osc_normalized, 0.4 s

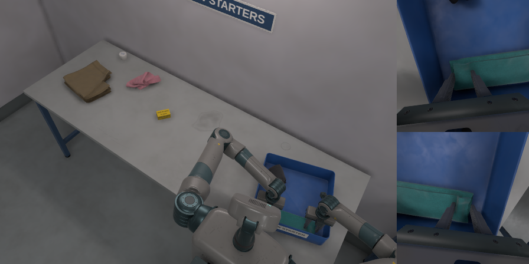R 517 -206 30, 0 1 -100, 27 -96 -1, 46. L 453 21 30, 0 0 -100, 27 -96 0, 48. Base. Camera -338 -77 1565, 52 35 -78, 58 -81 2

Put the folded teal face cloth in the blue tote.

[0.006, -0.004, 0.132, -0.010, -0.007, -0.001, 0.29, -0.004, 0.013, 0.131, 0.000, 0.000, 0.000, 0.29, 0.000, 0.000, 0.000]
